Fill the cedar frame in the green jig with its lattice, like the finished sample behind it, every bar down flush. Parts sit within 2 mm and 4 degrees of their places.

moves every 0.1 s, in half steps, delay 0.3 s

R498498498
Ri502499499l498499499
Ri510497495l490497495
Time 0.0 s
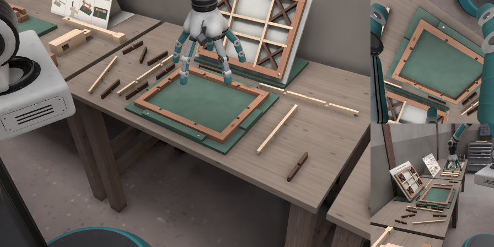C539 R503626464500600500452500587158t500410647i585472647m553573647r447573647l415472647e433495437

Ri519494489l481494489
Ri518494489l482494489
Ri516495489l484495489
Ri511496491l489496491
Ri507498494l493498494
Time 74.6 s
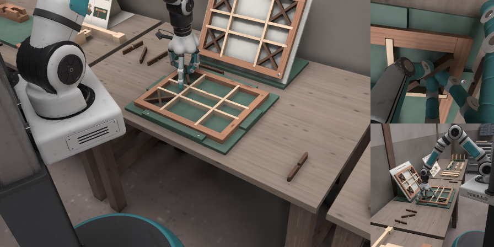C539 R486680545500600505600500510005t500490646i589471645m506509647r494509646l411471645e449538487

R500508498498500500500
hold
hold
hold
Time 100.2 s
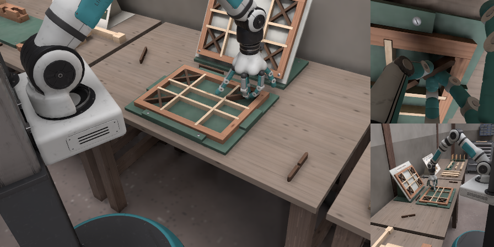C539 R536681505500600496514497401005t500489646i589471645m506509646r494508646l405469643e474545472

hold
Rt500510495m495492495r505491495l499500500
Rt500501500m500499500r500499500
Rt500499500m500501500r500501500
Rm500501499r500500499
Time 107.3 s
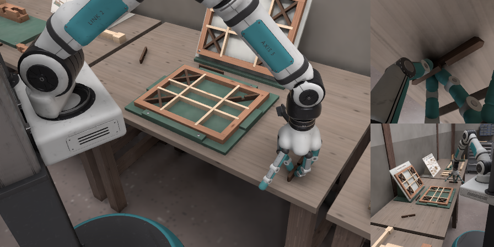C539 R555686425500600500579500439008t500488648i613463629m507510648r492510647l392465633e485549432

R498470500i494502505m490484488l505502504
R494454504498496500500i494502504l506502504
R485446515498492500500i494502504
R458450539500484500500i494502504
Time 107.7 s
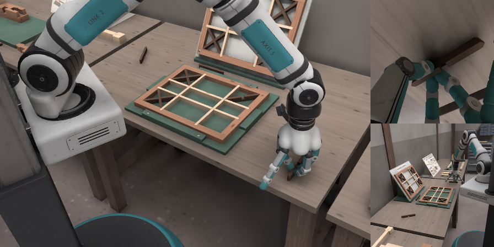C539 R555685425500600500579500439006t500490646i606465635m506509647r493509646l396466637e485548432

R434462562500474500500i493502504l504501502
R418478577498462502500i493502504m490483487r510485489l504501503
R415490583496454502500i494502503l505502503
R413498585496448502500i495502503l503501501
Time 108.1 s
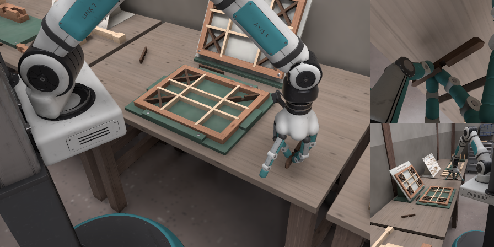C539 R551675429500600500583500444006t500490646i599468640m506509647r494509646l402468641e478541434

R413498585498444502500l499500499
R413498583498448502500l501500500
R413500581498456502500l503501501
R420502575498466500500
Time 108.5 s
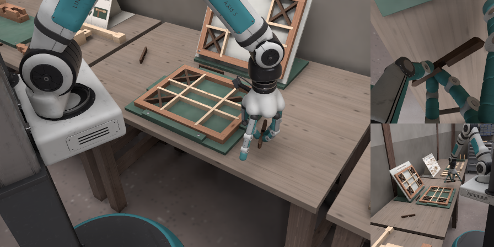C539 R534672447500600497596499473005t500490646i591470644m506509646r494509646l407470644e468532443

R432504564500476500500l503501501
R453508545500486502500
R471510526
R486506509
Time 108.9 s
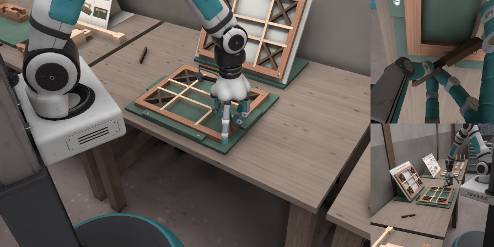C539 R516672464501600495600499506005t500490646i590471645m506509646r494509646l409470644e458527451

R496500500502500500500
R500498498
hold
hold
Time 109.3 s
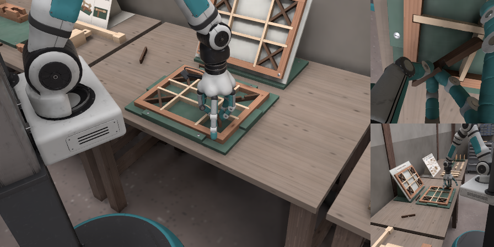C539 R509674471501600494599500513005t500490646i590471645m506509646r494509646l411471645e456526454

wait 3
R500500496
Rr509485490
R500498498
hold
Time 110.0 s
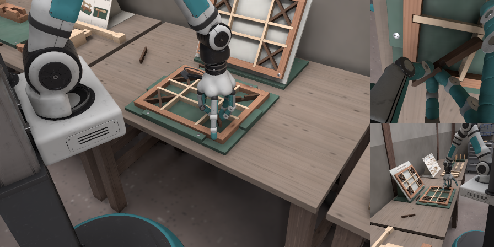C539 R509674471501600495599500513005t500490646i590471645m506509646r494509646l411471645e456526454

R498502498500502500500
R498510498500504500500
R498514498500504500500
R498514498
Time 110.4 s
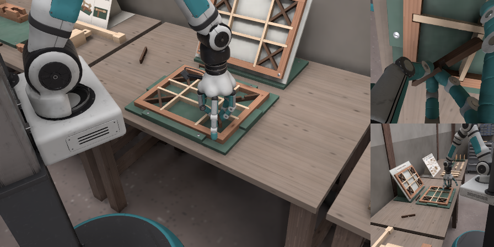C539 R509674471501600495599500513005t500490646i590471645m506509646r493509646l411471645e457526454

R498512500t500519487m491482488r509485489
R498506502
R498502504502500500500
R500502500504500502500
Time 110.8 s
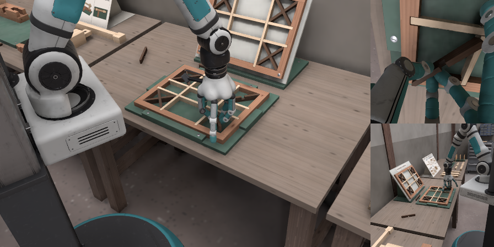C539 R508678471501600495599500510005t500490646i590471645m506509646r493509646l411471645e459528455

R500504498506500502500
R498504498506502500500
R498506496504502500500
R500508496504500500500
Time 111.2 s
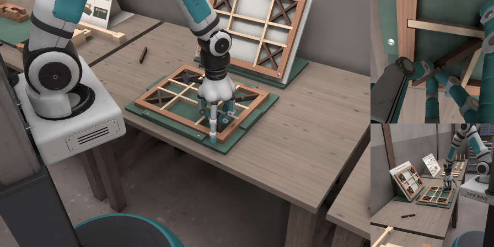C539 R509679472500600496599501510005t500490646i590471645m506509647r493509646l411471645e460528455

R500512496504498502500
R500514496
R500512498502500500500
hold
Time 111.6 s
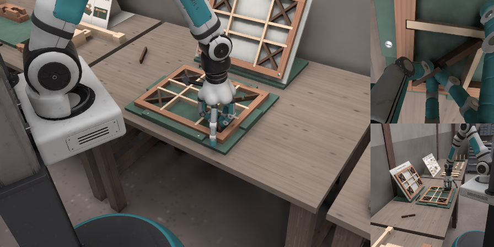C539 R508681471500600500600500510005t500490646i590471645m506509647r493509646l411471645e461529455

hold
hold
Rt500510494m495491494r504492495
Rt500501500m500499500r500499500
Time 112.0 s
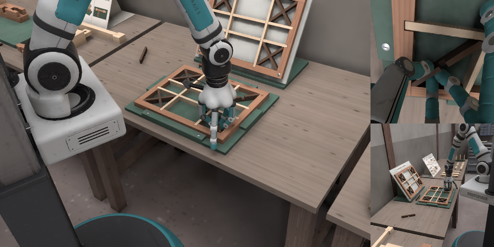C539 R509683471499600501599501510005t500490646i590471645m506509647r494509646l411471645e463530455

Rt500499500m500501500r500501500
Rm500501500r500501500
Rt500500499m500501499r499501499
Rt500500499m501501499
Rt500497499m502502500r497503500
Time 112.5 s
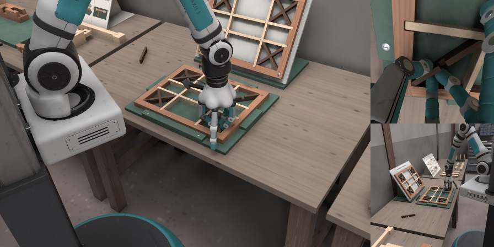C539 R509683471499600501599501510009t500487647i590471645m507510647r493510646l411471645e463530455

Rt500497499m502502500r497504500
Rr497504501
Rr497504501
Rt500500501r497504502
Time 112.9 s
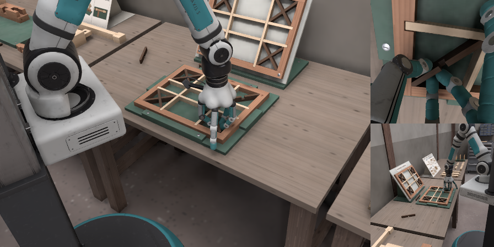C539 R508683471499600501599501510011t500486646i590471645m508511647r493511645l411471645e463530455

Rr496504502
Rt500501500
Rr496504503
Rr496505503
R500494496t500497500i510497495m502503500r494508503l490497495
R500482496i516495490r493509504l487496492
R500466502t500497501i514495490r493509504l487496492
